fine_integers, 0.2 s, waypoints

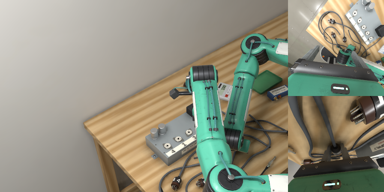R 477 -164 16, -7 -58 -81, 99 -12 0, 31. L 578 17 294, 0 0 -100, 0 -100 0, 110. Camera 392 940 1262, 29 -70 -66, -95 -30 -10
47744,-16426,1594,19853,17588,-6396,3080,57766,1702,29386,-31402,-10,34,11000

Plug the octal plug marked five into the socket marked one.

47182,-21213,3524,19685,17658,-6496,0,57783,1718,29377,-31398,-5,20,11000
